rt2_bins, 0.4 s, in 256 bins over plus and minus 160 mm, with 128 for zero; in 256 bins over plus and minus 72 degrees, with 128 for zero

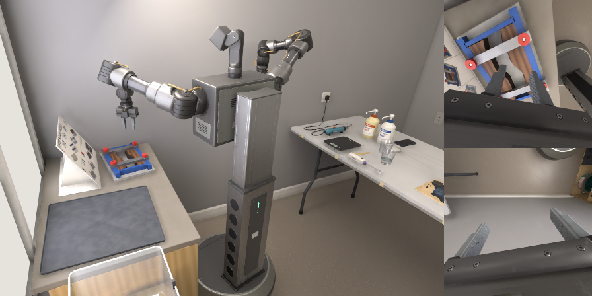R 364 -505 336, 0 0 -100, 0 100 0, 110. L 591 308 196, 0 0 -100, -68 -73 0, 42. Base. Camera -939 873 869, 69 -57 -45, -62 -78 4

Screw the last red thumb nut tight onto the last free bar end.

1 128 128 128 128 128 128 0 128 128 128 128 128 128 158 128 128 128
